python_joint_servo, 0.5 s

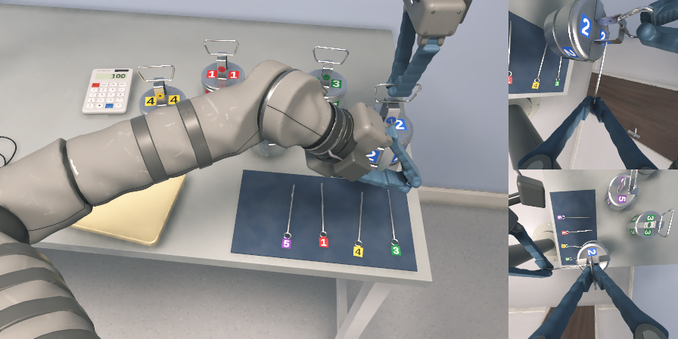R joints 103 16 -93 78 -116 114 -62, 575 -34 1068, 0 0 -100, 100 -6 0, 0. L joints 72 44 -77 118 -99 56 -131, 447 -25 1007, 1 -77 -63, -4 -63 77, 1. Camera 98 222 1490, 62 -5 -79, -7 -100 1
right.servo_j([1.794, 0.280, -1.626, 1.362, -2.018, 1.987, -1.087])
right.gripper.move(0.000)
left.servo_j([1.263, 0.767, -1.350, 2.065, -1.723, 0.978, -2.278])
left.gripper.move(0.001)

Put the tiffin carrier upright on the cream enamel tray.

right.servo_j([1.795, 0.280, -1.626, 1.361, -2.017, 1.988, -1.088])
left.servo_j([1.266, 0.757, -1.348, 2.033, -1.707, 0.985, -2.306])
left.gripper.move(0.000)
